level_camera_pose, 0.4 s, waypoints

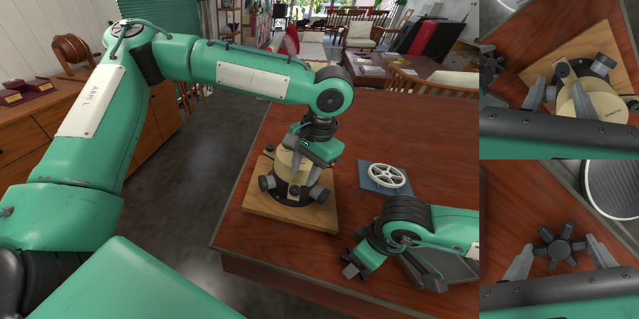R 305 522 184, 0 100 0, -83 0 -56, 79. L 156 338 323, 0 100 0, -52 0 85, 42. Base. Camera 559, 0 67 75, 100 0 0
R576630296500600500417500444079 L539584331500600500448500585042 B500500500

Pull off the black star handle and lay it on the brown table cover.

R576631296499600500417500444100 L539585331501600500448500585042
